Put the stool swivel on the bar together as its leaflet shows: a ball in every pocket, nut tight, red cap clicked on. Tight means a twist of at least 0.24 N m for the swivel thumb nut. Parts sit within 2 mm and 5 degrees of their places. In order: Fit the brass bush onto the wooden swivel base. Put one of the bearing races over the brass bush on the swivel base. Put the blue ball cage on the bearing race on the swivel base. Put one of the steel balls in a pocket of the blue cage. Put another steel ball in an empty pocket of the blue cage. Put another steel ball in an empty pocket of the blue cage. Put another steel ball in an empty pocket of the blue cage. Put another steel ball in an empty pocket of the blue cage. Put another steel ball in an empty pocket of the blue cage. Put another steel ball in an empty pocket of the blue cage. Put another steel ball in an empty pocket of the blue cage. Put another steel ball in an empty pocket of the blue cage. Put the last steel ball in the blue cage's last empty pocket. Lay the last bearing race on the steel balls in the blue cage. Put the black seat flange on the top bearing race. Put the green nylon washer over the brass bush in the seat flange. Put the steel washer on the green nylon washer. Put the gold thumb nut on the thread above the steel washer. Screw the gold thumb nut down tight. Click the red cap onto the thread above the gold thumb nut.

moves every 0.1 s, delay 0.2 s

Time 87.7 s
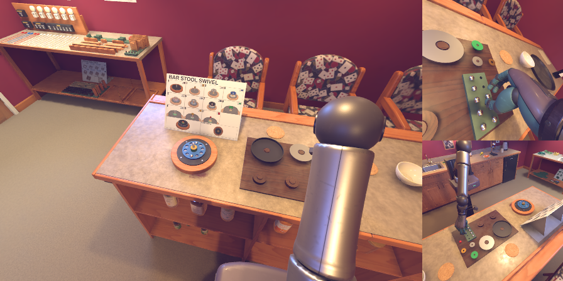C547 R625682358500600500584500554022t515528625i524566626m506566625r490540566l478539560e560559311

hold
hold
hold
Rt500505500i500494500m500495500
hold
Rt500506500i500493500m500495500
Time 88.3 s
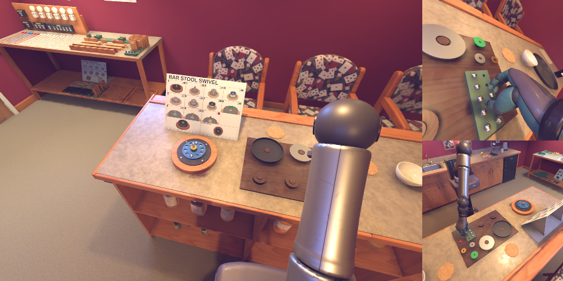C547 R625686358500600500584500554022t515529625i524565626m506566625r490540566l478539560e562561314

Rt500505500i500495500m500495500
Rt500502499i500498499m500499499
Rt500507497i499497498m500497498r500500499l501500499
Rt501511496i499496498m500495497r500500497l501500497
Rt501513495i499495498m500493497
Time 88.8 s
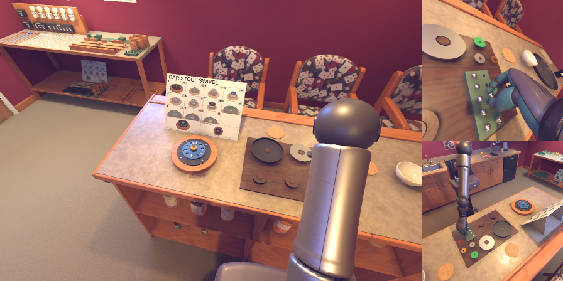C547 R625686358500600500584500554010t515534625i524557626m506560626r490540566l478539560e562561314

R500492499t500512496r500500497
R500479499t500511497m500492497r500500497l501500497
R497469500501499500500t499506499i499498500m500494498
R491467500500498500500r500500497
R482473503500495500500r500501497l500500498
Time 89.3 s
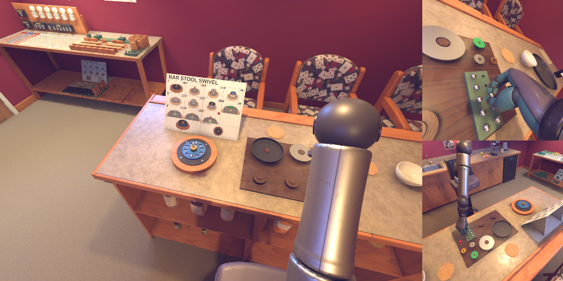C547 R625683358500600500584500554006t516537623i523555624m506561625r490540562l479539556e561560312

R471481506499493499500t500508497i500497499m499493497l500500498
R458487510500490499500
R446491513500487499500r500501498l500501498
R438492515500485499500
R434494515499484499500
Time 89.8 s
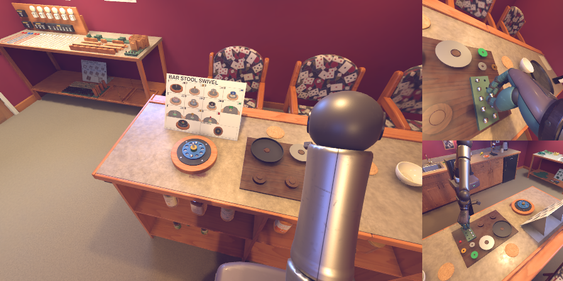C547 R616673361501600500579500561007t516536624i523555625m506560625r490541558l479539553e552553306

R433494515499484499500r499501499l500501499
R434494515500484499500
R434493515500484499500
R434493515500484499500
R434493515499483499500
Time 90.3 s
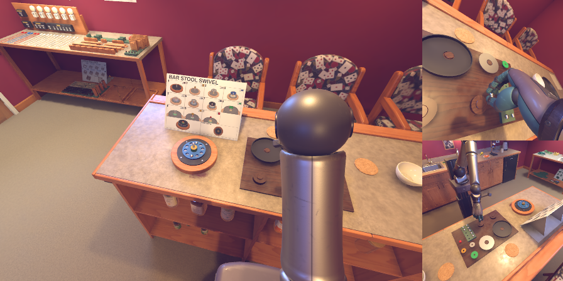C547 R588670368503600500563499578006t516536624i524554624m506560625r490542556l478541551e537549302

R434494516499483499500
R434493516500484499500
R434493515500484499500
R434493515500484499500
R434494515499484499500
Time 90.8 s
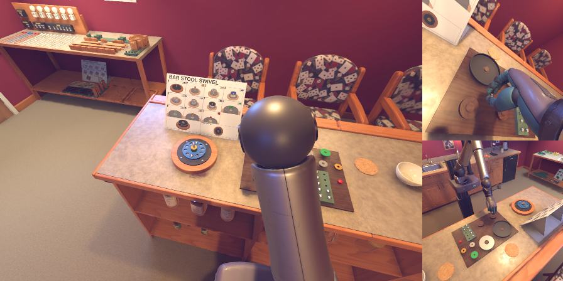C547 R559667375505600500542498591006t516536624i524554624m506560625r490542556l478541551e523549297

R434493515499484499500t499508498r500501499
R434493515500484499500
R434493515500484499500
R434493515500484499500
R434493515500483500500
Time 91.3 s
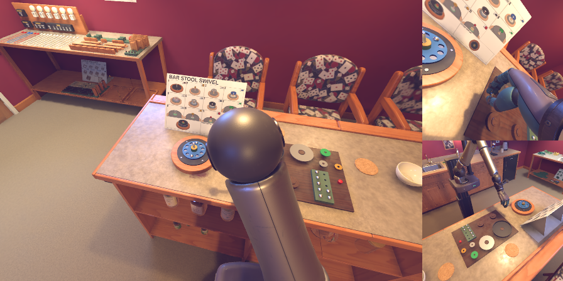C547 R530664383507600500518498598006t515536624i523554624m506560625r490543556l478541551e512551293

R434493515500483500500
R435493515500484499500
R434493515500484499500
R437493514500485499500
R441494513500485500500
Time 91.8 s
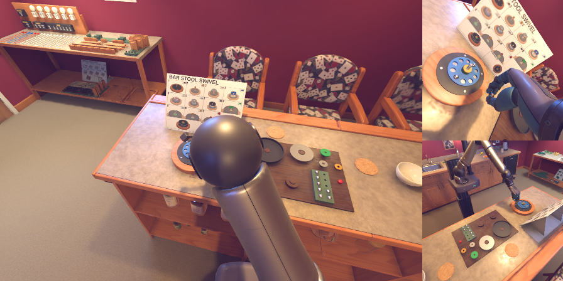C547 R501662390509600502493499600006t515536624i523554624m506560625r490543556l478541551e507554294

R453497510500488500500t499509497i499497499m500492497
R466501508500491500500
R479508504500495500500t499510497
R489515501500497500500
R496516499t499508498i500498500m500493498
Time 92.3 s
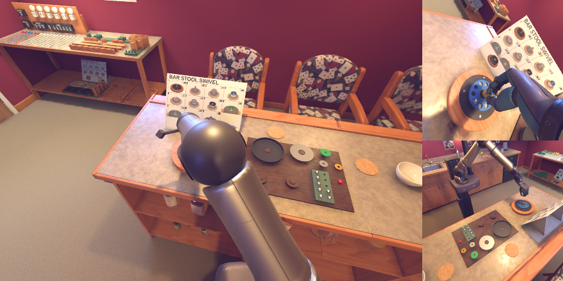C547 R477660396510599503473500596006t515536624i523554624m506560625r490543556l478541551e503560298

Ri500498499m500493497
R501503499
hold
hold
hold
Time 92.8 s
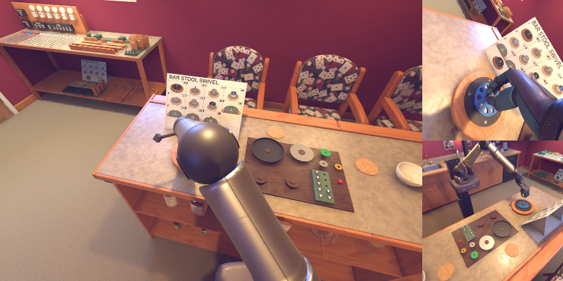C547 R474666397510599503471500596006t515536624i523553624m506560625r490543556l478541551e501563300

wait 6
R499507499
R497517500
R497526500
R499528500
R501527499
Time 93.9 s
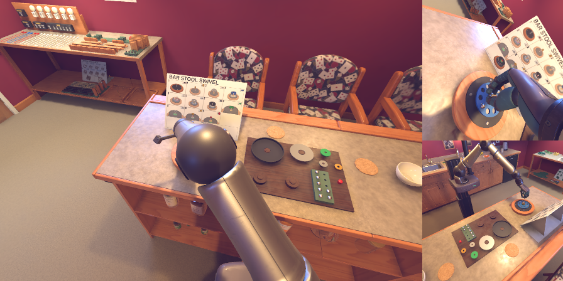C547 R473669397510599503471500596006t515535624i523553624m506560625r490543556l478541551e500565301

R502524498i499500500
R501516498
hold
hold
hold
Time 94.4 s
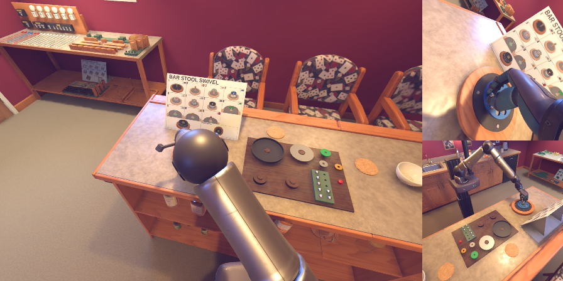C547 R473680397510599503471500596006t515536624i523553624m506560625r490543556l478541551e498571305

hold
Rt500506498i500499500m500494498
Rt500502499m500498499
Rt500499500i500501500m500501500
Rt500497500i500504500m500503500
Rt500495500i500506500m500505500
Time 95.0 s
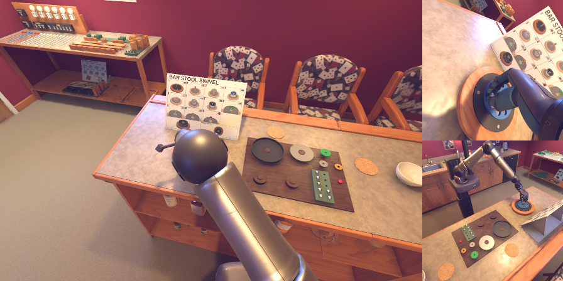C547 R473680398510599503471500596007t515535624i523554624m506561626r490543556l478541551e498571305

Rt500492500i500509501m500505500r500499504l500500503
Rt500492500i501509501m500502500l500499503
Rt500496500i501509501r500498507l501498506
R501497499t501500500i501507501r500499503l500499503
R501486499t500501500i501506501r500500502l500500503
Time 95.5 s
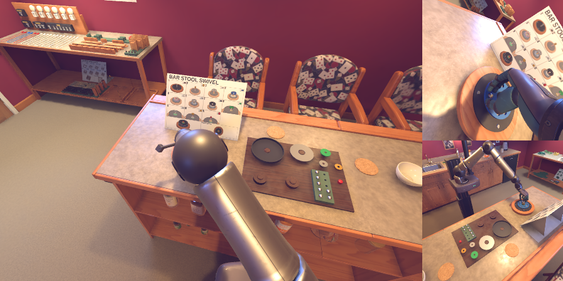C547 R473680397510599503471500596021t515528624i523561624m506566626r490542558l478541553e498571305

R502472499t500501500r500500502l500500502
R505462498500501500500t500501500i500499500
R509460496500502500500i500497500r500500502
R517467493500504500500r500500502l501500501
R525476491500506501500
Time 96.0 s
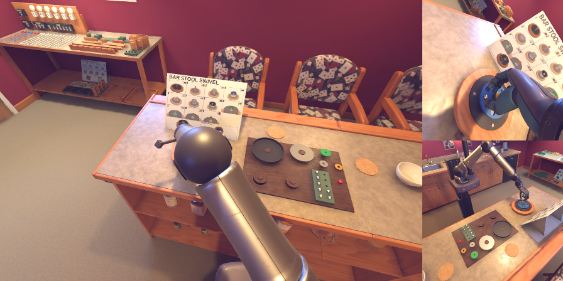C547 R473673397510599503471500596024t515528624i524569625m506566626r490541563l478540558e500567302

R538487488500509501500
R548495485501511501500r500500501l500500501
R558500482501513501500
R562501480500514501500
R565502479500515501500
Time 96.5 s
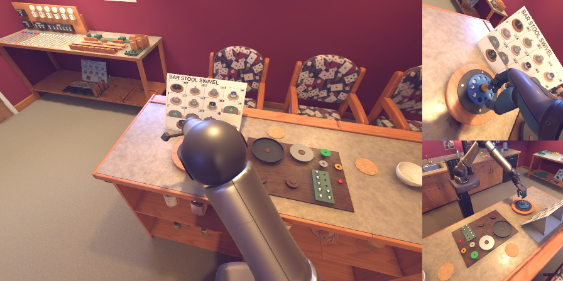C547 R485663394509600502481499598022t515528624i524566625m506565626r490541565l479540559e504558296

R565503479500516501500
R566503479500516501500
R565502480500516501500
R565502480500515501500
R565503480501515501500
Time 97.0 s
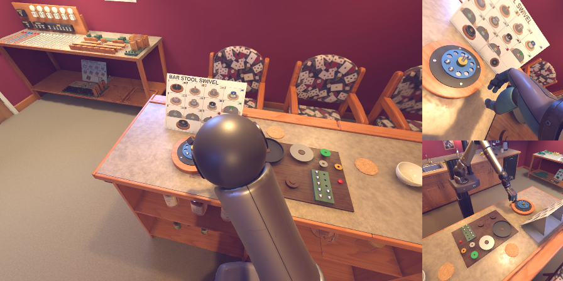C547 R513664385507600501504498600022t515528624i524566625m506565626r490541566l478539560e509552293

R566503479501515501500
R566503479500516501500
R565503479500516501500
R565503479500515501500
R565502480501515501500
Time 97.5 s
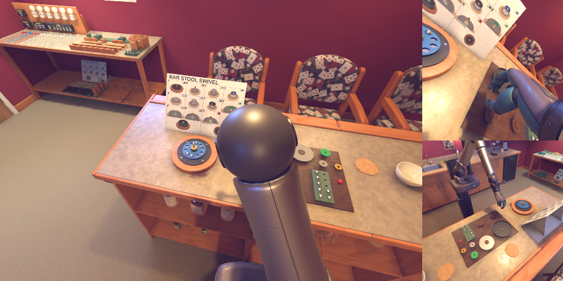C547 R541666377505600501527498596022t515528624i524566625m506565626r490541566l478539560e517548293

R565502479500515501500
R565502479500515501500
R565503479500515501500
R566503479501516501500
R565503479501516501500
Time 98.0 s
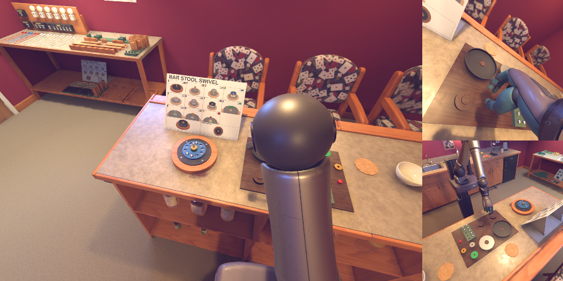C547 R569667368503600500549499587022t515528624i524566625m506565626r490541566l478539560e529546296

R565503479501516501500
R565503479500515501500
R565503479500515501500
R564503480500515501500
R557503482500513501500
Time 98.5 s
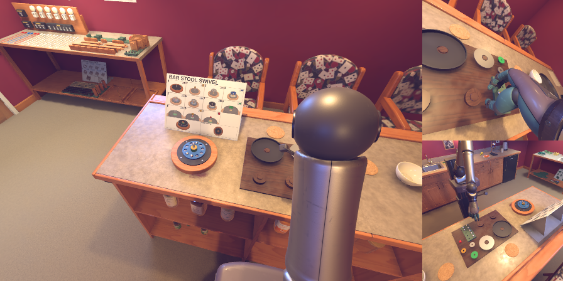C547 R597669359501600500568499573022t515528624i524566625m506565626r490541566l478539560e544547299

R548505485500511500500
R535510488500508500500
R524516492501506500500
R512521495
R506522497
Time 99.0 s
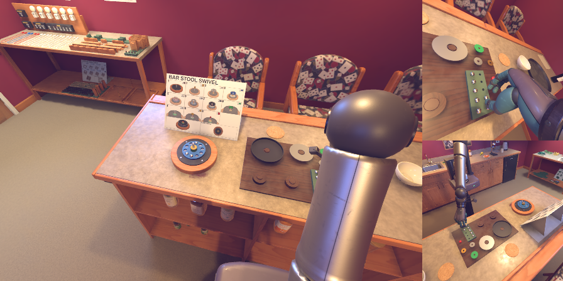C547 R621671352500600500581500559022t515528624i524566625m506565626r490541566l478539560e557549301

R501516498
hold
hold
hold
hold
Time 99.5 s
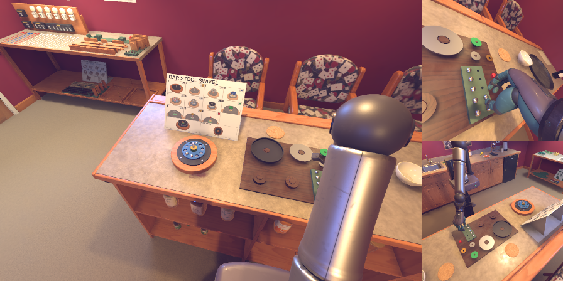C547 R624679351500600500582500557022t515528624i524566625m506565626r490541566l478539560e563554305

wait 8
R500507499
R500514499
R500518499
R500517499
hold
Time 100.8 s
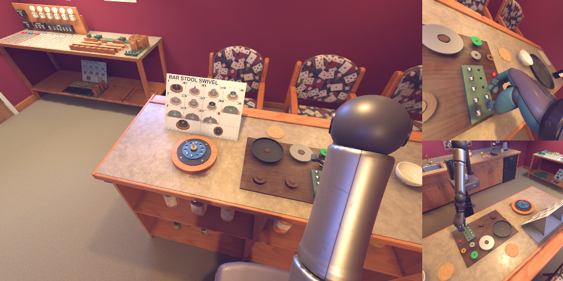C547 R624681351500600500582500557022t515528624i524566625m506565626r490541566l478539560e564555307

R499505498
hold
hold
hold
Rt500504500i500495500m500494500
